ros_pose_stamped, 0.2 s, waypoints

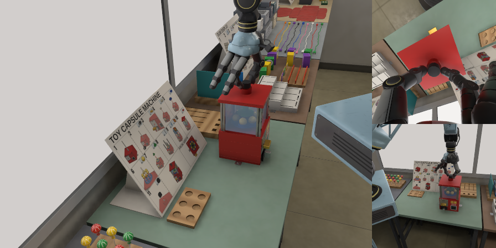R 617 162 294, 0 0 -100, -32 95 0, 32, tips 0 -29 175, 30 124 157, 0 26 178, -30 125 157. Camera -342 672 785, 82 -24 -52, -32 -94 -7
pose: {position: {x: 0.6168, y: 0.1619, z: 0.2938}, orientation: {x: -0.163, y: 0.987, z: 0.000, w: 0.001}}
gripper: {position: 0.0316}
thumb: {thumb_x: 0.0000, thumb_y: -0.0287, thumb_z: 0.1753}
index: {index_x: 0.0303, index_y: 0.1243, index_z: 0.1568}
middle: {middle_x: 0.0000, middle_y: 0.0262, middle_z: 0.1779}
ring: {ring_x: -0.0303, ring_y: 0.1246, ring_z: 0.1569}

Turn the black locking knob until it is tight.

pose: {position: {x: 0.6173, y: 0.1617, z: 0.2937}, orientation: {x: -0.200, y: 0.980, z: 0.000, w: 0.001}}
gripper: {position: 0.0143}
thumb: {thumb_x: 0.0000, thumb_y: -0.0258, thumb_z: 0.1753}
index: {index_x: 0.0303, index_y: 0.1235, index_z: 0.1576}
middle: {middle_x: 0.0000, middle_y: 0.0214, middle_z: 0.1779}
ring: {ring_x: -0.0303, ring_y: 0.1246, ring_z: 0.1572}
